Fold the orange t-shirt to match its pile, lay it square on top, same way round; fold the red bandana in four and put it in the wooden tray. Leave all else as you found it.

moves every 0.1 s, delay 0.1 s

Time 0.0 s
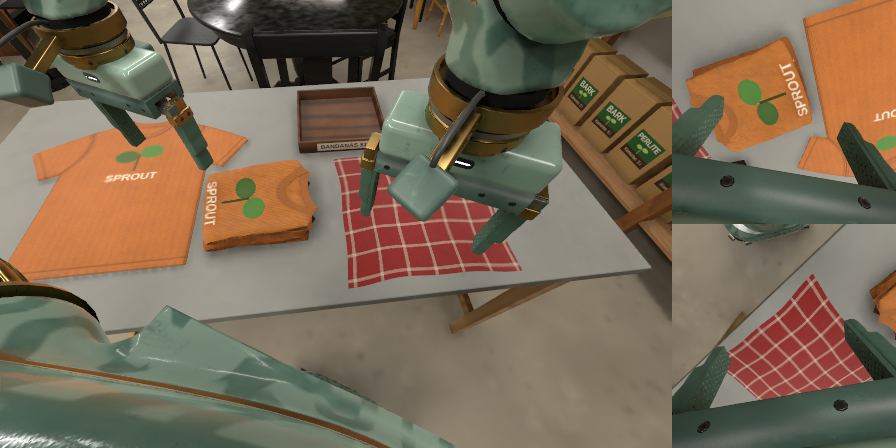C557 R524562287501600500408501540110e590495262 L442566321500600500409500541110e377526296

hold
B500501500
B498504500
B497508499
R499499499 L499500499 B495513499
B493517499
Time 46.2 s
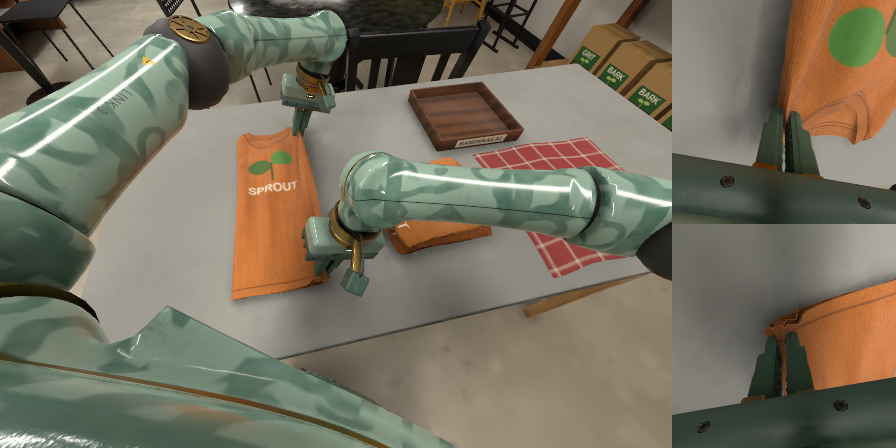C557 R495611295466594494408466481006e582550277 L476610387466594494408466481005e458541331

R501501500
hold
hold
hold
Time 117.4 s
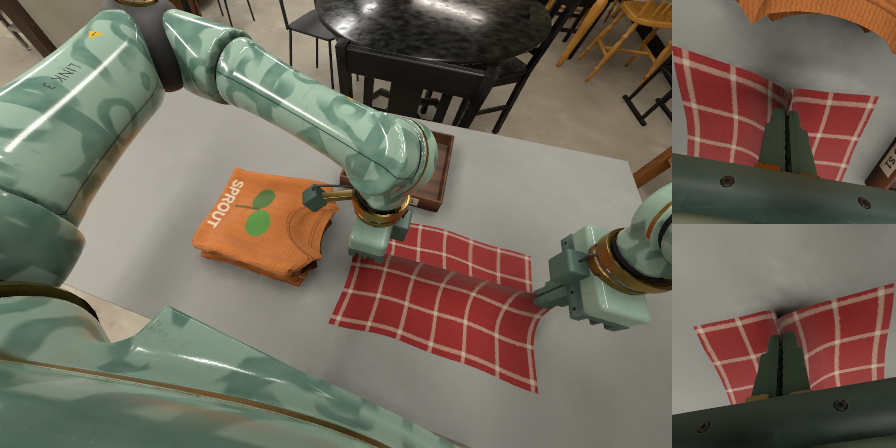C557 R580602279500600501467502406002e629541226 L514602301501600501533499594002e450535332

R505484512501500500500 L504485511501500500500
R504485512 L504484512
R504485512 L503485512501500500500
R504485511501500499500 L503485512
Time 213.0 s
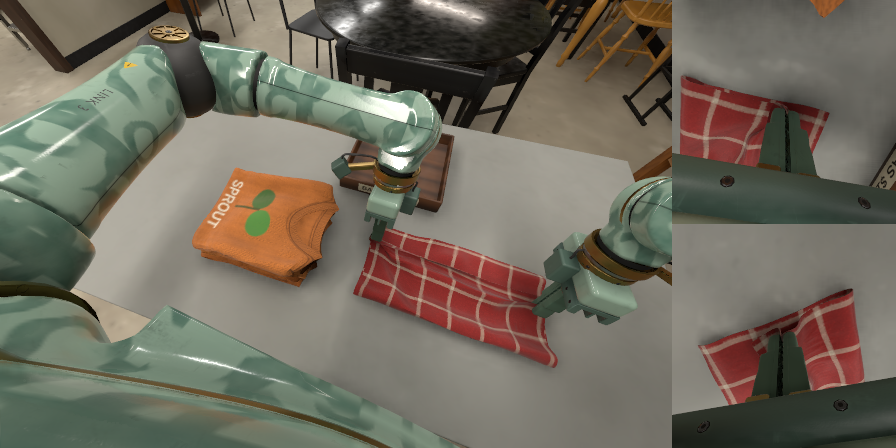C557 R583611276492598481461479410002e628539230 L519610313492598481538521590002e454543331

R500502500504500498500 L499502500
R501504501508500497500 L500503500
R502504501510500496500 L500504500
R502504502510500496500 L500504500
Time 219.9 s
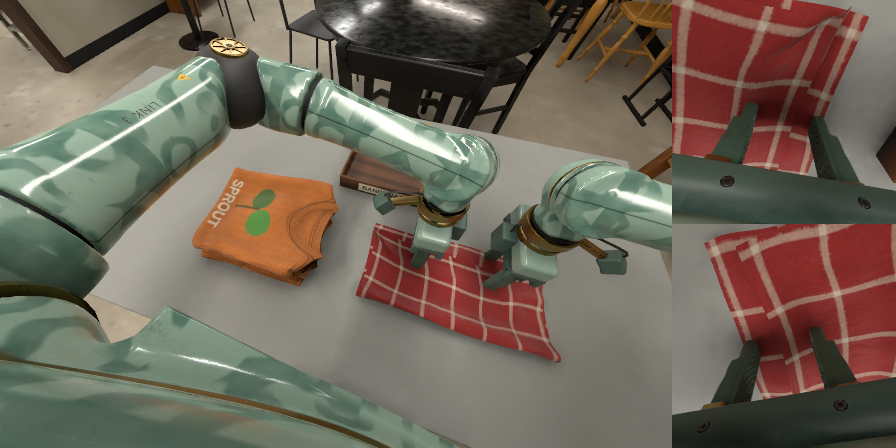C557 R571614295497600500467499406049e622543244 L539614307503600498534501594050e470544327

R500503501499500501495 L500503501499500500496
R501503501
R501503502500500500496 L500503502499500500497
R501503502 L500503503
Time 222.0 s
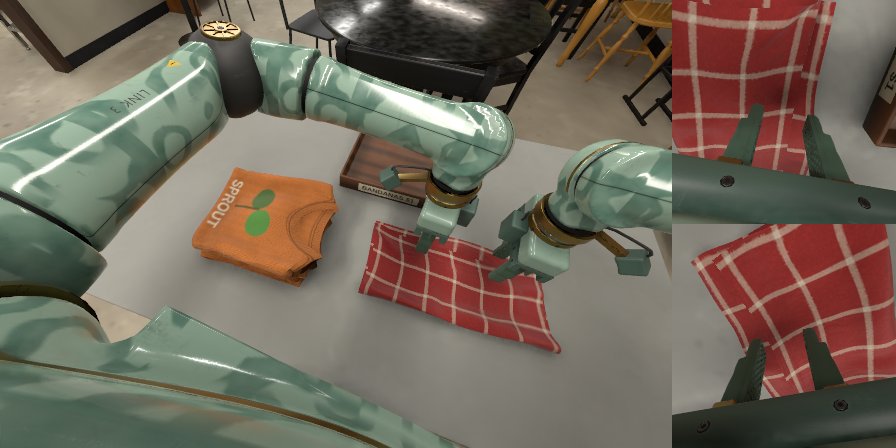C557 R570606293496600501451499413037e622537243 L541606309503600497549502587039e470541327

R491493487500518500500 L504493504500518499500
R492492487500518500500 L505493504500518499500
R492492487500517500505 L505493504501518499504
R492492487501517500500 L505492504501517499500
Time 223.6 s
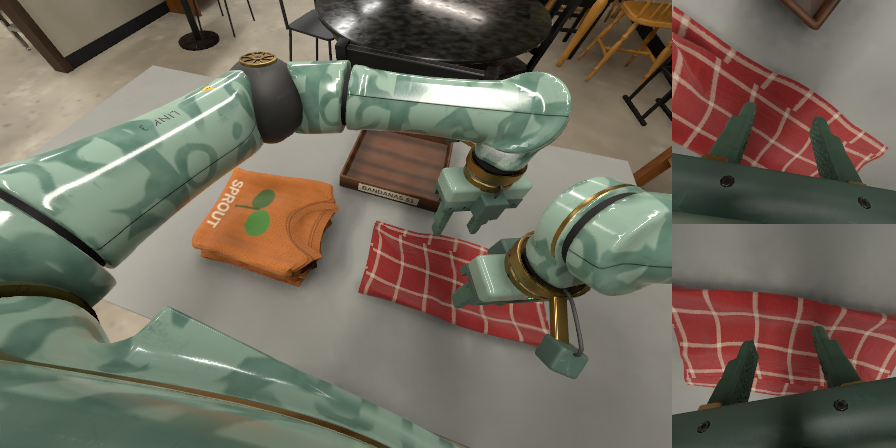C557 R553600278500600505400501498053e617525250 L552600310500600494600500502053e481546322

R488502495500517500500 L509502494500517500500
R487502495500517500500 L509502494501517499500
R488502495500517500500 L508502495501517499500
R492501496500511500500 L505501497500511500500
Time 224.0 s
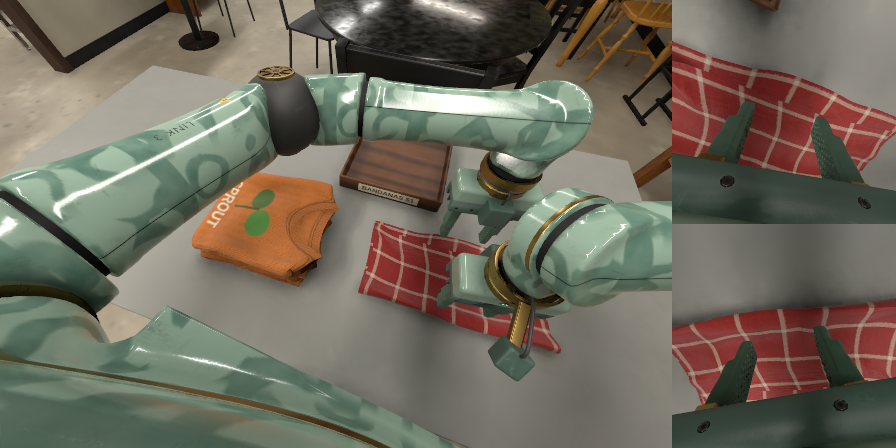C557 R549601276501600505402500521056e613522255 L555601308499600494598500479056e485548319

R497500498500504500503 L502500498500504500503
hold
hold
hold
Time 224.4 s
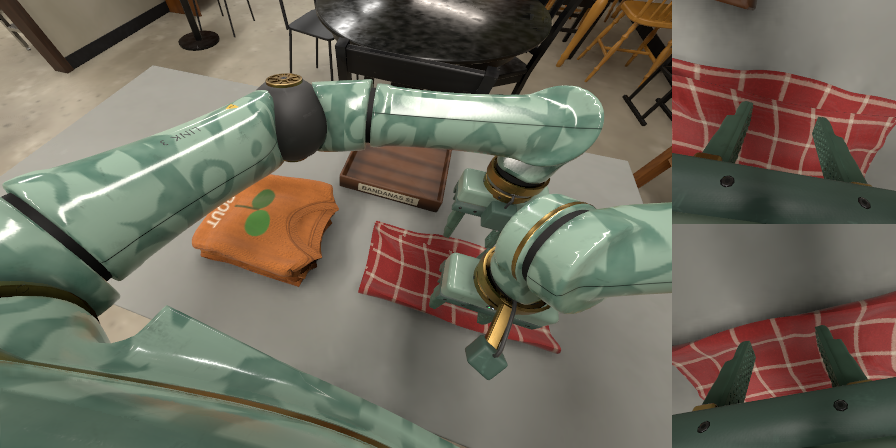C557 R546602275502600505406500534059e611522257 L557602307498600495594500466059e487549317

hold
R501504500 L499504502
R503509501 L499509504500500500497
R503512501500500500497 L499512506
R503513501 L500512506
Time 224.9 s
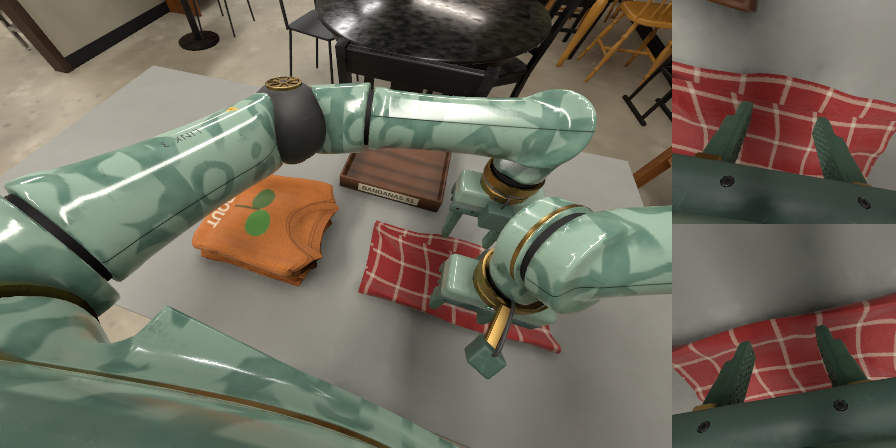C557 R547603275502600505406500533059e611523257 L557604308498600495594500467056e487550317

R503512501 L499512505
R503511501 L499511505
R502509500 L500508503
R501507499 L500506501
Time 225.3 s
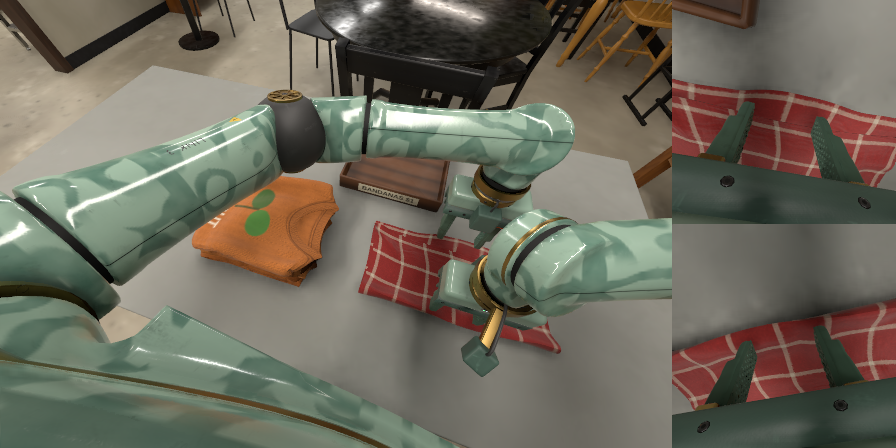C557 R548608276502600505406500533056e612527257 L557608310498600495594500466056e486554317

R500505499 L500505499
R500504500 L499504500
R499504500 L500504500
R499505500 L500505500
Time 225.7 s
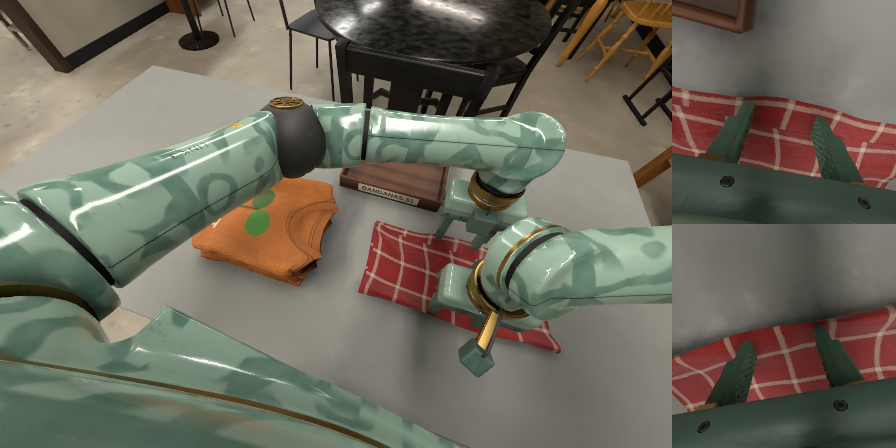C557 R548611276502600505406500533056e612529257 L557611311498600495594500466056e486555316

R500505500 L500505499
R500505500 L500505499
R500504499 L500504499
R500504499 L499504500
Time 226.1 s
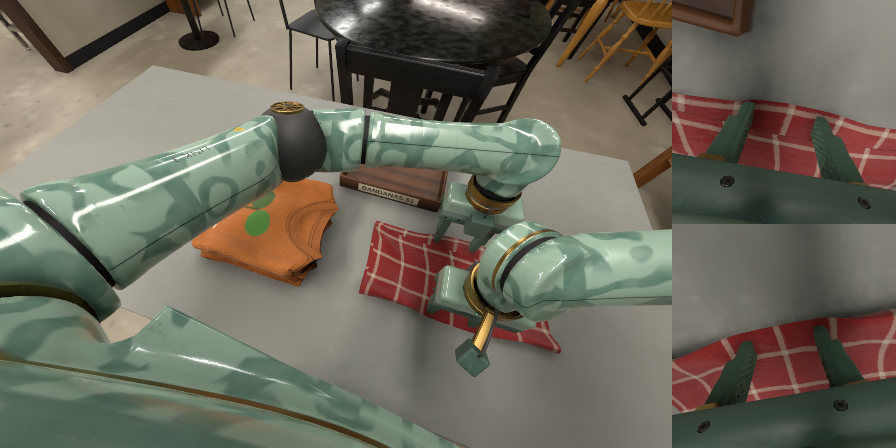C557 R548614276502600505406500533056e612531258 L557614311498600495594500466056e486556316

hold
hold
L500504500
R500503499500500500495 L500504500499500500495
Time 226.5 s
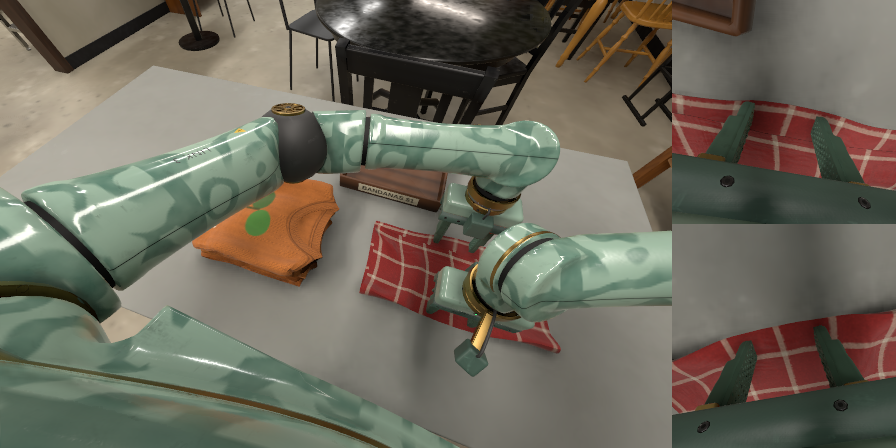C557 R548614276502600505406500533056e612532258 L557614311498600495594500466056e487557316

hold
hold
hold
R500503500499500501495 L500504500500500499495
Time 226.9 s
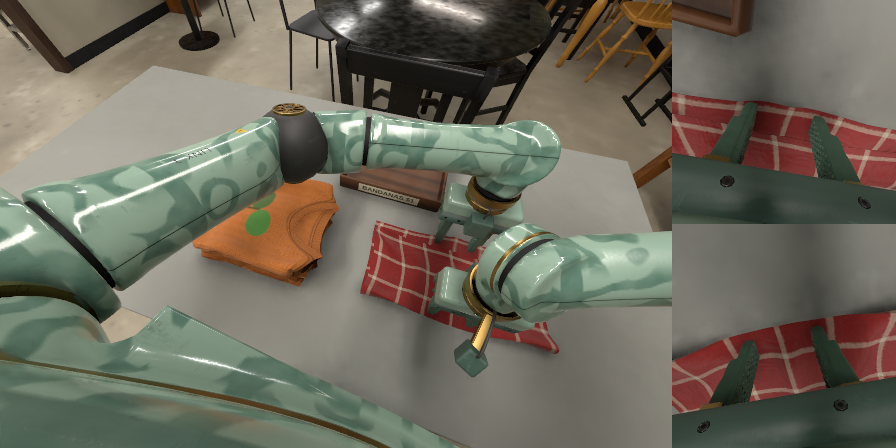C557 R548614276502600505406500533051e612532258 L557614311498600495594501466051e487557316

hold
R500503500500500500495 L500504500499500500495
hold
R501503500500500500495 L500504499499500499495
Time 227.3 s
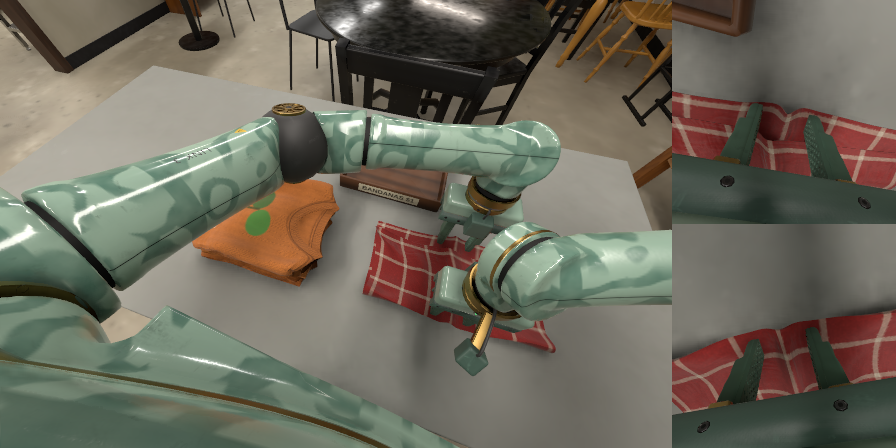C557 R548614276502600505406500533042e612532258 L557614311498600495594501466042e487557316

hold
R500503500500500500495 L500504500500499500495
hold
R501503500500500500495 L500504499499500500496
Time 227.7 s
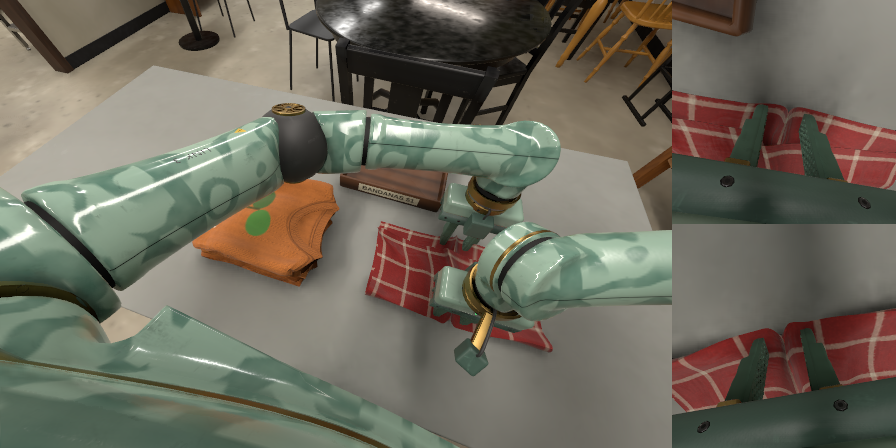C557 R548614276502600505406500533032e612532258 L557614311498600496594501467032e487557316

hold
R501503500500500500495 L499504500499500500495
hold
R500503499500500500495 L500504500500500500495
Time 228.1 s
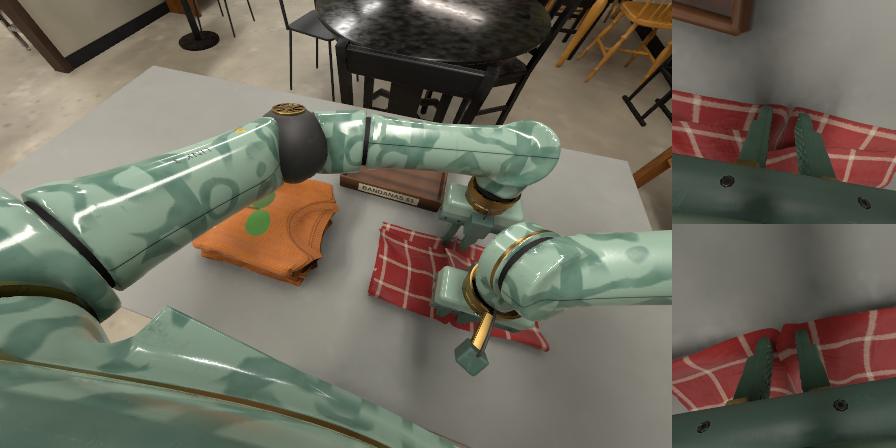C557 R548614276502600505406500533023e612532258 L557614311498600495594500467023e487557316

hold
R500503500500500500495 L500504500499500500495
hold
R501503500500500500495 L500504500499500500495
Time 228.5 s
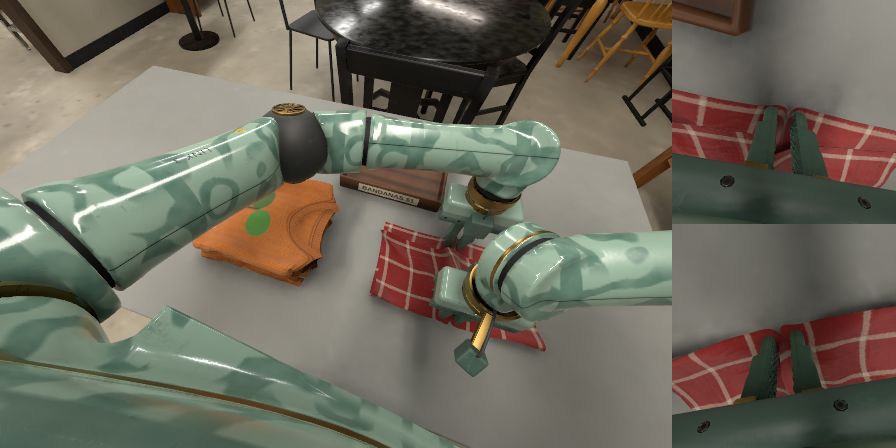C557 R548614276502600505406500533014e612532258 L557614311498600495594500467015e487557316

hold
R501503499500500500497 L500504500500500500497
hold
hold
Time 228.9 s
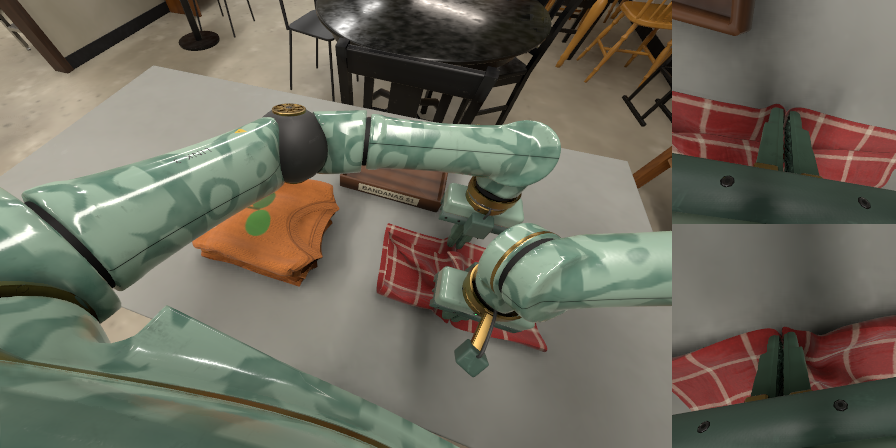C557 R548614276502600505406500533003e612532258 L557614311498600495594500466004e487557316

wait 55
R501500500 L499500500
R501496500 L499497500
R500493500500500500495 L500493500500500500495
R499491499 L500490499
R499491499 L500490499
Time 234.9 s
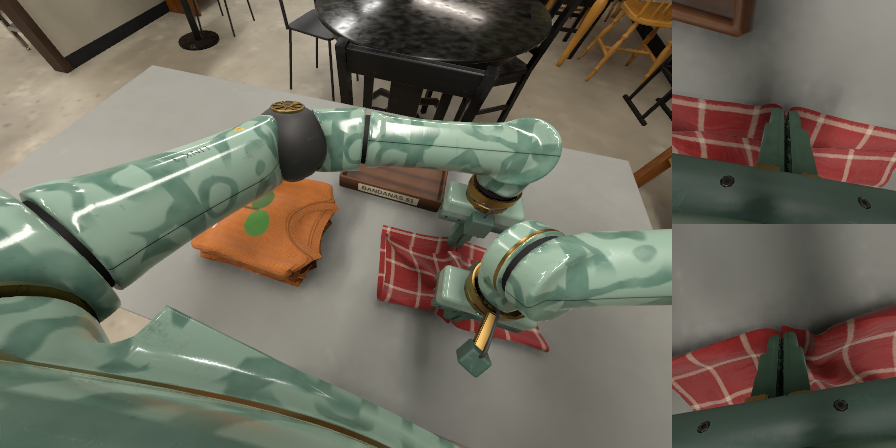C557 R548612276502600505406500533002e612530257 L557613311498600495594500467002e486556316

R500490499 L499491500
R500487500 L499488500
R500484500 L500484500
R499483499 L500482499
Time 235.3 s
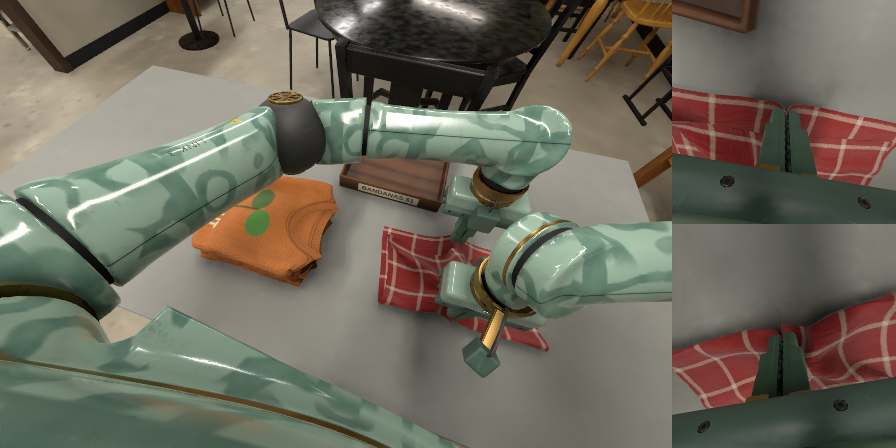C557 R548608276502600505406500533002e612527257 L557608311498600495594500467002e486553317

R499483499 L500482499
R500483500 L500483500
R500482500499500500500 L500483500
R500482499 L499483499
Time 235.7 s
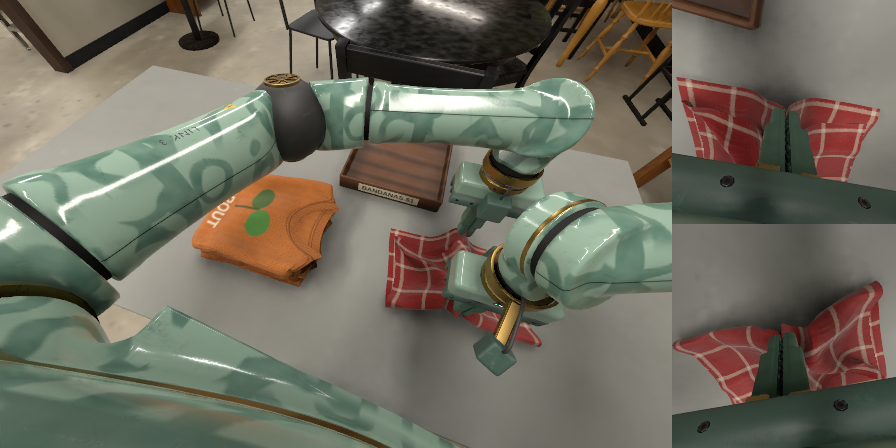C557 R548601276502600505406500533002e613521255 L557601311498600495594500466002e487549318

R500482499e501491495 L499482499
R500483499e501492495 L500482500
R499483500 L500482500
R499483500 L500483499
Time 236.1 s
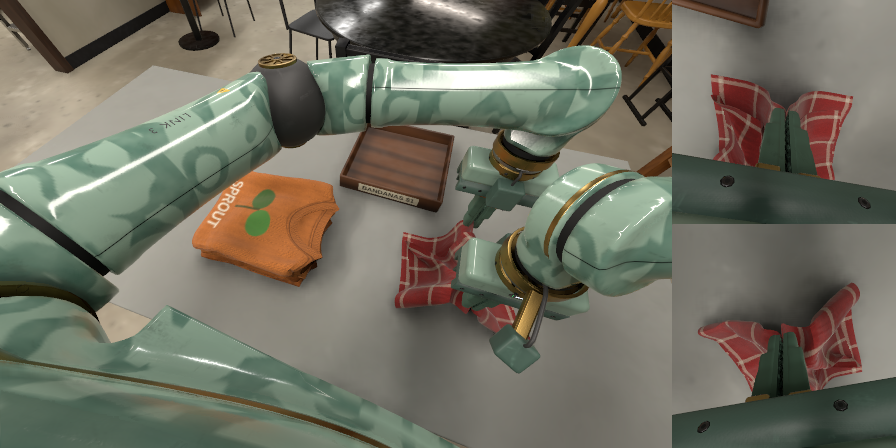C557 R548594276502600505406500533002e613516253 L557594311498600495594500466002e487544318

R500482500 L499483499
R500482500 L500482499
R500483499 L500482500
R499484499 L500484500
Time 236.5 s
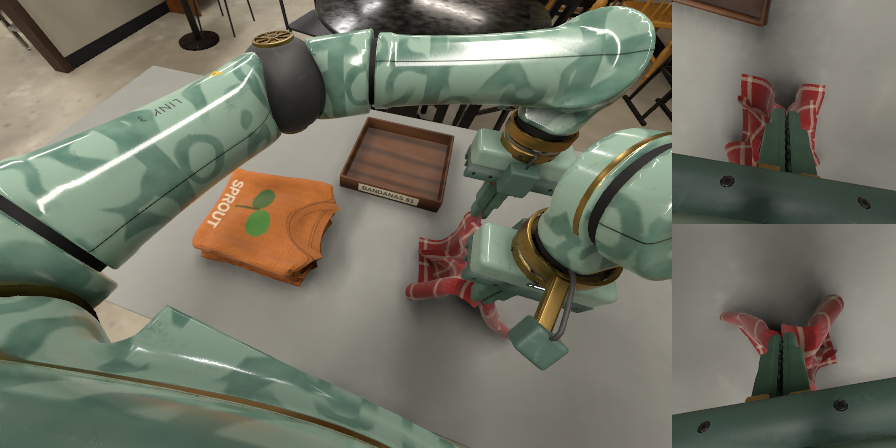C557 R548586276502600505406500533002e613511251 L557586311498600495594500466002e487539319

R499485499 L499486500
R500486500 L500486499
R500487500 L500486499
R500486500 L500486500
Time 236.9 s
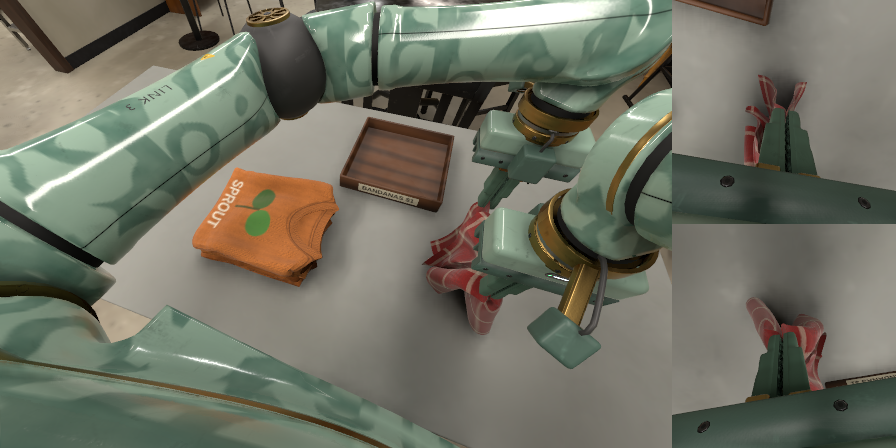C557 R548580276502600505406500533002e612506248 L557580311498600495594500467002e487535319

R499486499 L499486500
R500486499 L499486500
R500487499 L500486499
R500486500 L500486499
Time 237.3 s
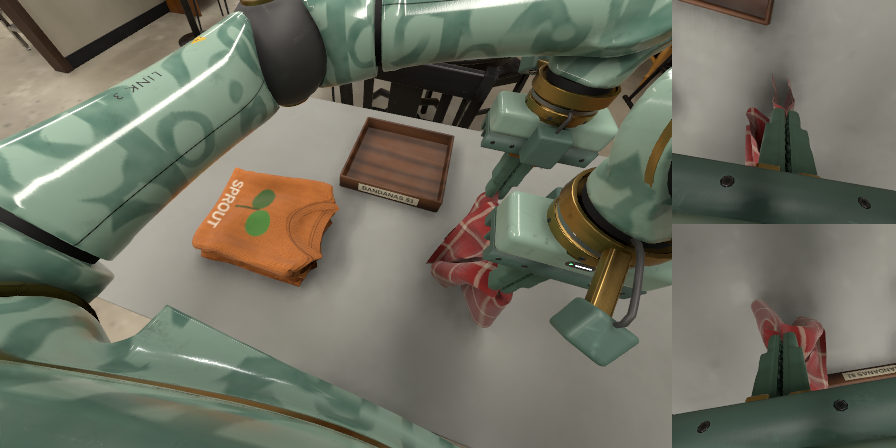C557 R548574276502600505406500533002e612503246 L557574311498600495594500466002e487531318

R499487500 L500487499
R499492500 L499492500
hold
hold
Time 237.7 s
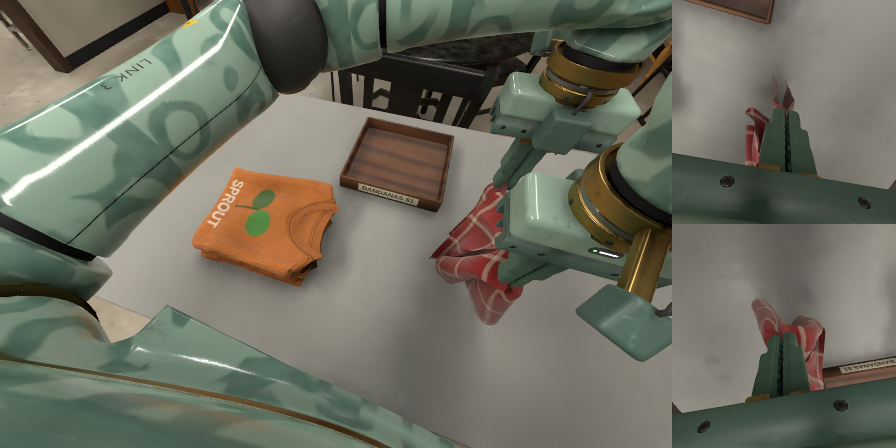C557 R548570276502600505406500533002e612500244 L557570311498600495594500466002e488527318

hold
hold
R500499499
hold
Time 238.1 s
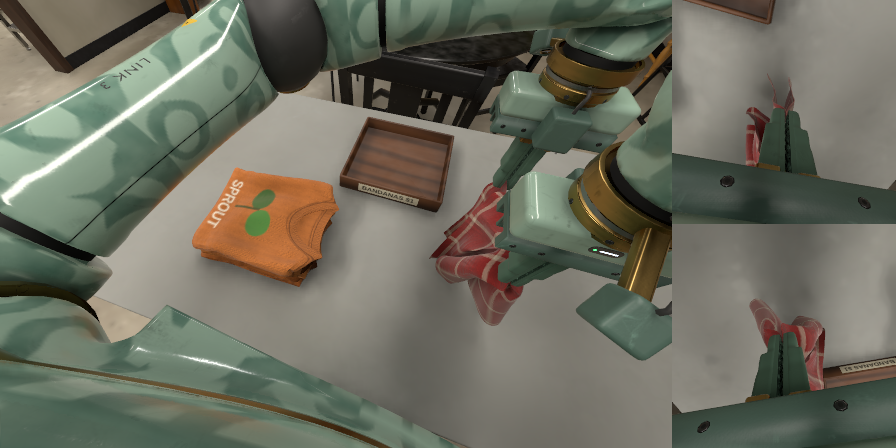C557 R548570276502600505406500533002e612500244 L557570311498600495594500466002e488527318

hold
hold
hold
hold
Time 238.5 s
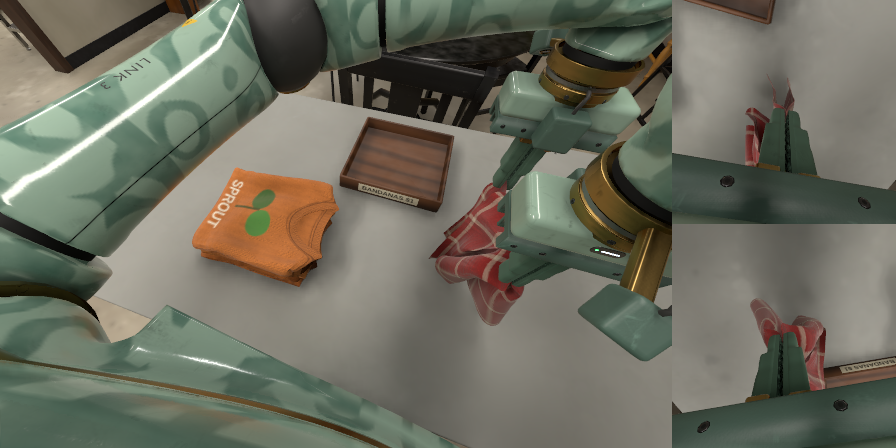C557 R548570276502600505406500533002e612500244 L557570311498600495594500466002e488527318

hold
hold
hold
hold
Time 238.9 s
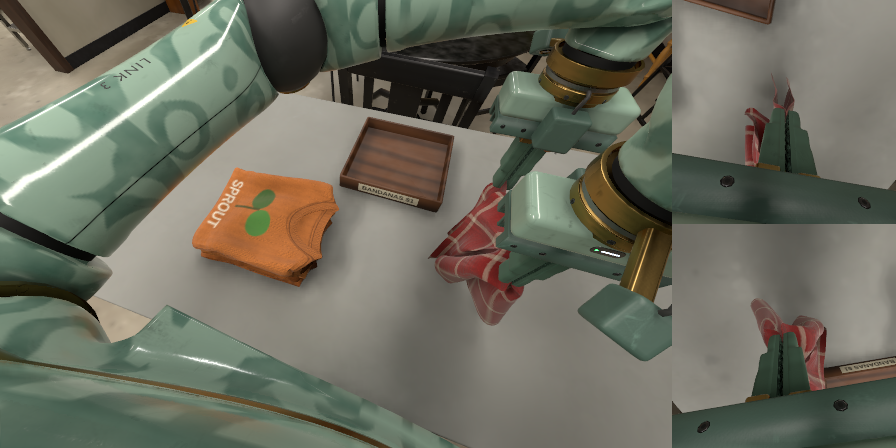C557 R548570276502600505406500533002e612500244 L557570311498600495594500466002e488527318

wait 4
B502501502
B506504508
B511508515
B515511520
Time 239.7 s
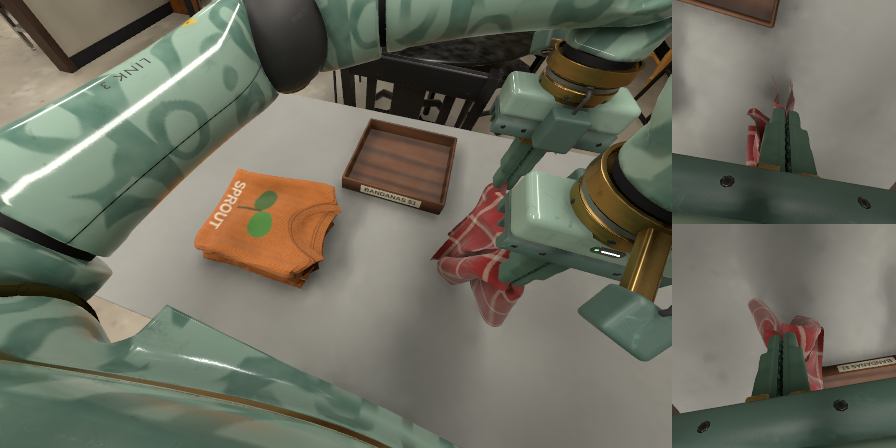C557 R548570276502600505406500533002e612500243 L557570311498600496594501466002e488527318

B516511520
B513509517
B508505510
L500499497500500500500
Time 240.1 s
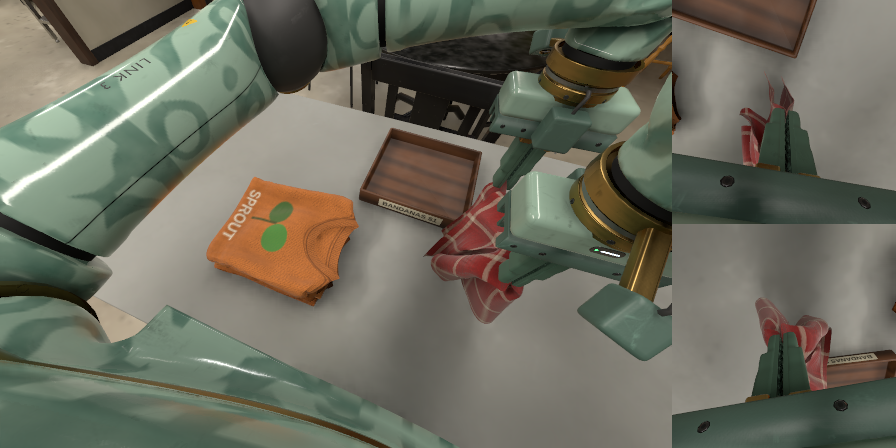C557 R548570276502600504406501533002e612500243 L557570311498600495594500466002e488527317

hold
hold
hold
R499500500
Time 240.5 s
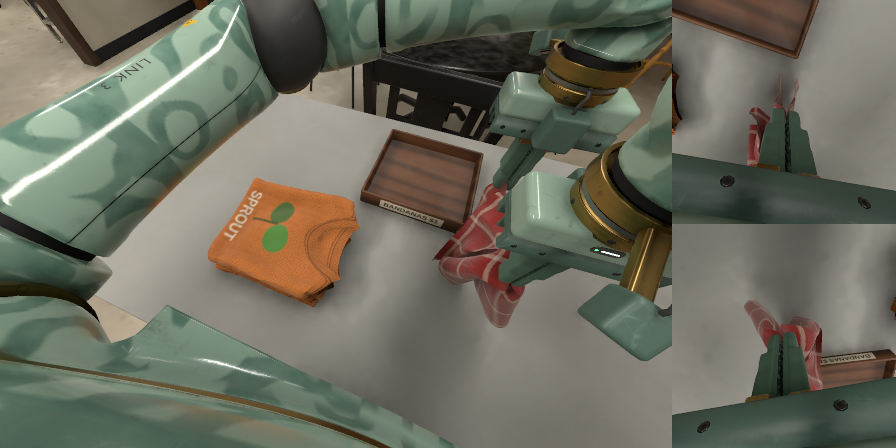C557 R548570276502600505406500533002e612500244 L557570311498600495594500466002e487527318

L500499500
hold
hold
hold
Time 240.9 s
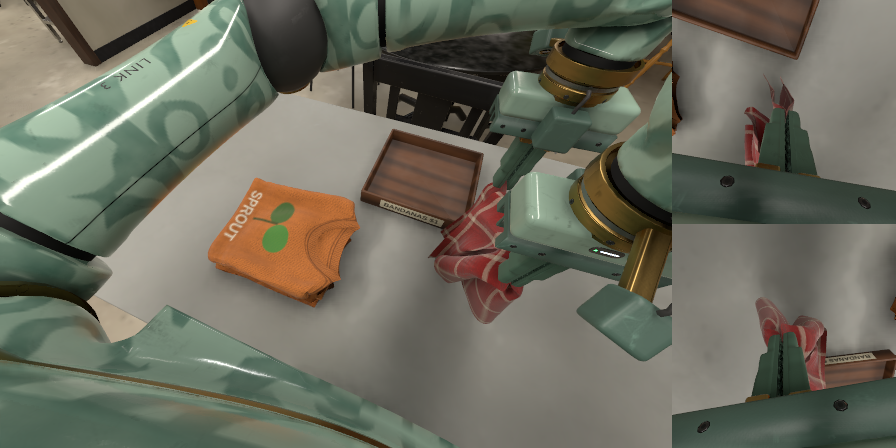C557 R548570276502600505406500533002e612500244 L557570311498600495594500466002e488527318

hold
hold
R501499501500494500500 L494499502500494500500
R503498503500488500500 L489498506500488500500
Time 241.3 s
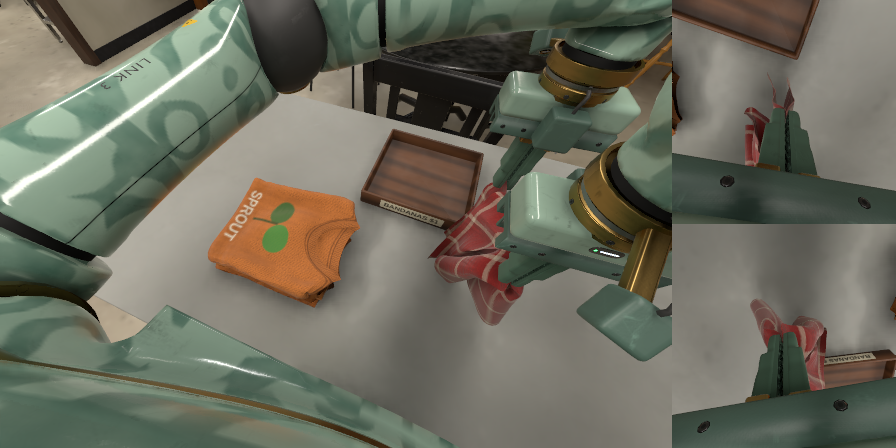C557 R548570276502600505405500533002e612500244 L557570311498600495594500467002e488527318

R504497505500486500500 L487497508500485500500
R504497505500486500500 L487497507500486500500
R504497505500485500500 L487497506500486500500
R504497505500485500500 L487497505500485500500
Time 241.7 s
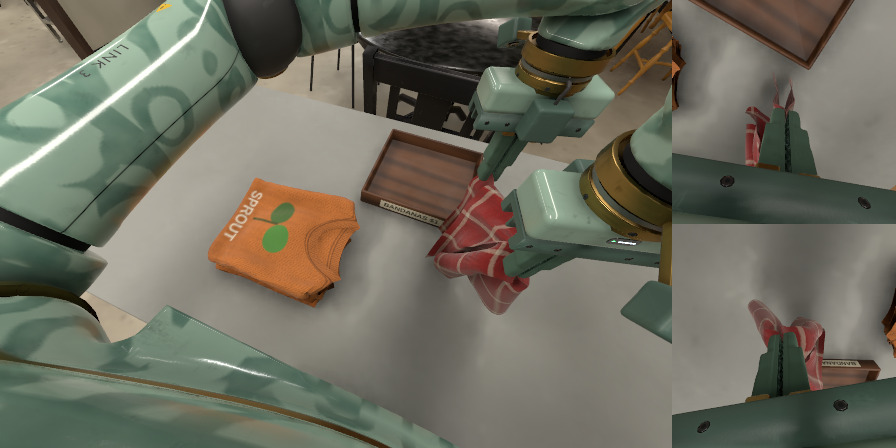C557 R550569278501600505401500513002e614503244 L552569314500600495599500487002e482525321

R504497506501486499500 L487497505500485501500
R504498506501486500500 L487497505500486501500
R504497506500486500500 L487497505499486500500
R503497507500486500500 L487497505499485500500
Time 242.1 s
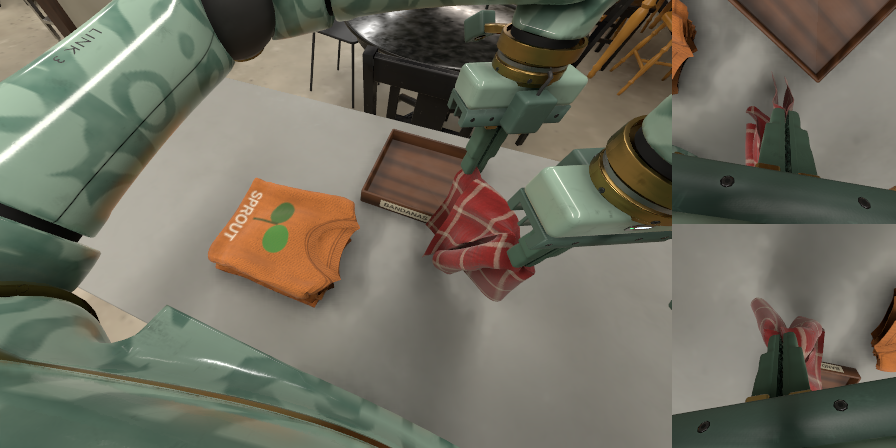C557 R552568281500600505400500491002e615506244 L546568316500600495600500508002e476522324

R503498508500485499500 L487497504500485500500
R504498507500485500500 L487497503500486500500
R504497508500486500500 L488497503500486500500
R503497509501486500500 L488497502500486501500
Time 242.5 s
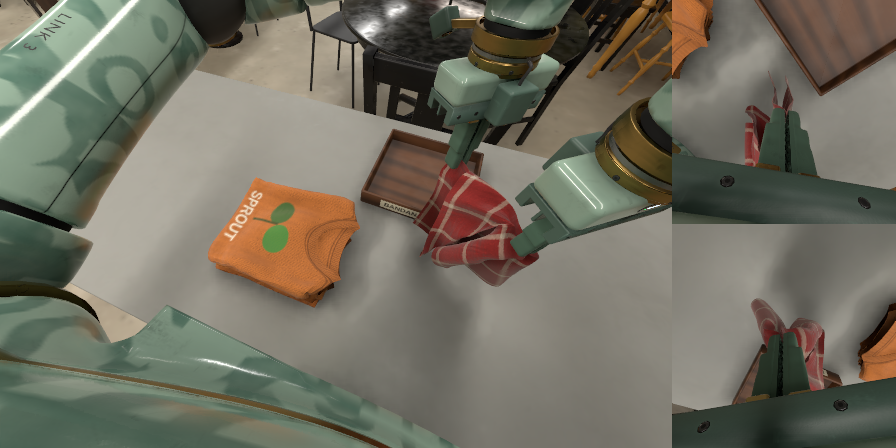C557 R554567284499600505404500471002e616509244 L541567318502600495596500529002e470520326

R502497509501485500500 L488497502500485501500
R503498509500485500500 L487497502500485500500
R503498509500486500500 L488498501500486500500
R502498510500486499500 L488498501500486500500
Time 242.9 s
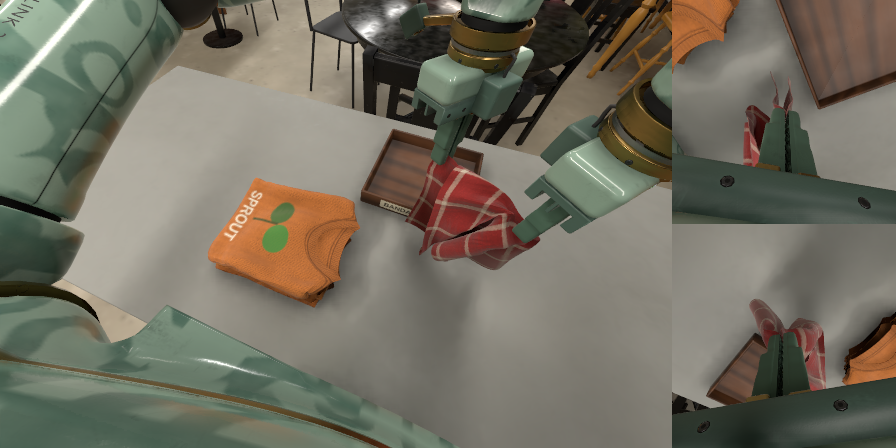C557 R555566288497600504413500451002e617512245 L536566319503600495587500549002e464517327

R502497511501486499500 L489497501500486500500
R502497511500486500500 L489497500500486500500
R502497511500486500500 L489497500500485500500
R502497511500485500500 L489497499499485501500
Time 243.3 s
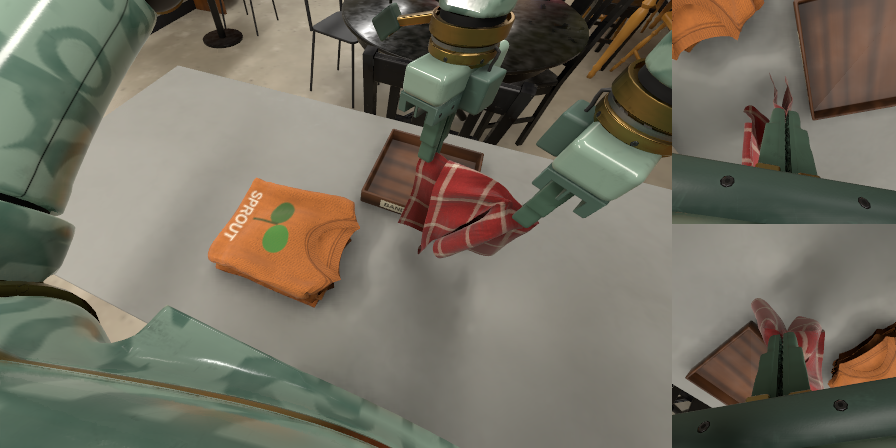C557 R556565292497600504423500436002e616514248 L532565320504600496577500564002e459514328

R501498511501485500500 L489497499499486501500
R501498512501486500500 L490497499500486500500
R501498512500486500500 L490497499500486500500
R500497512500486500500 L491497499500485500500
